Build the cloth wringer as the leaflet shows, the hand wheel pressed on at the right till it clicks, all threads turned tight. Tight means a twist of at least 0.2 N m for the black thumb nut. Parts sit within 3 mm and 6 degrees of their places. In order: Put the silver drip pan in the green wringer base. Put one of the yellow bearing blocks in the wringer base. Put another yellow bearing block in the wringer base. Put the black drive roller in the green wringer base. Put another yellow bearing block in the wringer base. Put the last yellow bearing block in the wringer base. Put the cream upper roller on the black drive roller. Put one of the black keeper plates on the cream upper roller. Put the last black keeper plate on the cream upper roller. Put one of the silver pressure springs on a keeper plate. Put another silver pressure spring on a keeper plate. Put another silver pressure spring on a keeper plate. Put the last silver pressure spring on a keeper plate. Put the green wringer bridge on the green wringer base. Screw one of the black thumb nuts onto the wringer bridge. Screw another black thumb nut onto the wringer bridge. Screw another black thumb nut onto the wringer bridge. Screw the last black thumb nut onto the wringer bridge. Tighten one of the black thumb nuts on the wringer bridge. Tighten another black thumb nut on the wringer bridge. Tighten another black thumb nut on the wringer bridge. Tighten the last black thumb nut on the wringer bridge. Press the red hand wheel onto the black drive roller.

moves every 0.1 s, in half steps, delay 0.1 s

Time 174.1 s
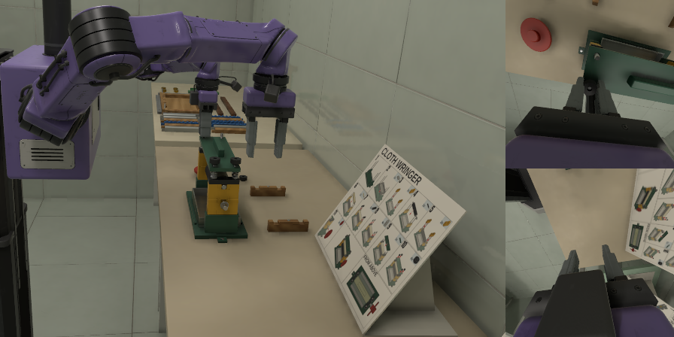C519 R512581504500600500598500519046e447526451 L473605620500600500512500401024e420566683

L501504498498598500500e503528497
L501504498500554500500
hold
hold
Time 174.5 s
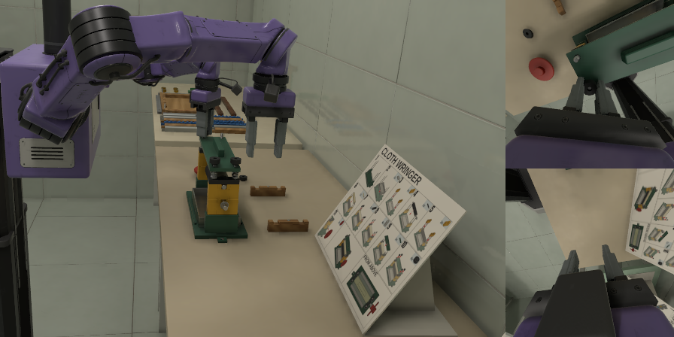C519 R512581504500600500598500519046e448526450 L473605620500600500461500408024e421570682

hold
hold
L502504500500500500515
hold
hold
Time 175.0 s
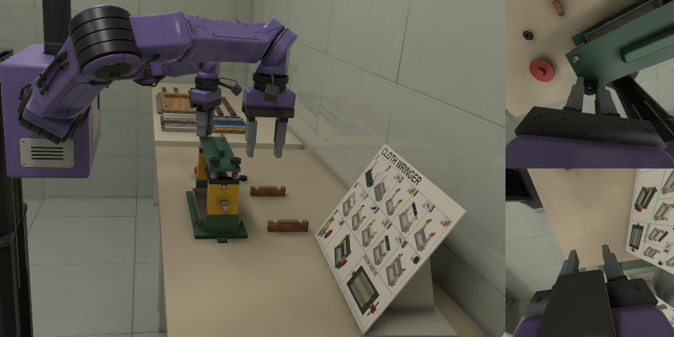C519 R512581504500600500598500519046e448526450 L473605620500600500460500409029e421571682

hold
L498498500
hold
hold
